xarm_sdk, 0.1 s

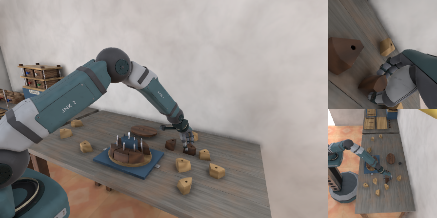R 684 -282 36, -2 -26 -97, 100 -10 1, 40, tips 16 18 124, 24 72 125, 6 74 125. Base. Camera -89 -432 514, 88 34 -34, 37 -93 3
arm.set_servo_cartesian([684.4, -282.1, 36.3, 179.5, 14.9, 84.2])
arm.set_gripper_position(353)
arm.move_thumb(15.6, 18.1, 124.3)
arm.move_index(24.2, 72.3, 125.2)
arm.move_middle(6.0, 73.8, 125.5)
base.move(0.0, 0.0, 0.0)

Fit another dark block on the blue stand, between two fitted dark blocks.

arm.set_servo_cartesian([684.6, -280.1, 40.2, 179.6, 15.0, 84.1])
arm.set_gripper_position(220)
arm.move_thumb(15.7, 33.7, 121.2)
arm.move_index(22.7, 65.0, 124.1)
arm.move_middle(6.0, 65.1, 123.4)
